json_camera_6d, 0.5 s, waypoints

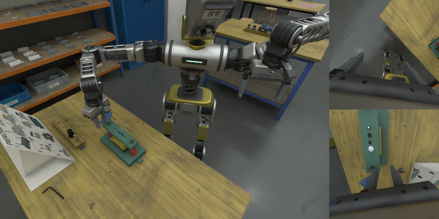R -290 61 841, -1 74 67, -46 59 -66, 34. L 328 -50 640, -1 74 67, -98 -13 13, 110. Base. Camera 776, 1 -74 -67
{"right": {"position": [-0.290, 0.061, 0.841], "rotation": [0.889, 0.317, -0.331, -0.458, 0.592, -0.663], "gripper": 0.034}, "left": {"position": [0.328, -0.050, 0.640], "rotation": [-0.185, 0.655, -0.733, -0.983, -0.134, 0.128], "gripper": 0.110}, "base": [0.000, 0.000, 0.000]}

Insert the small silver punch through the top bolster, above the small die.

{"right": {"position": [-0.439, 0.077, 0.865], "rotation": [0.898, 0.306, -0.317, -0.440, 0.594, -0.674], "gripper": 0.034}, "left": {"position": [0.328, -0.050, 0.640], "rotation": [-0.185, 0.655, -0.733, -0.983, -0.134, 0.128], "gripper": 0.110}, "base": [0.000, 0.000, 0.000]}
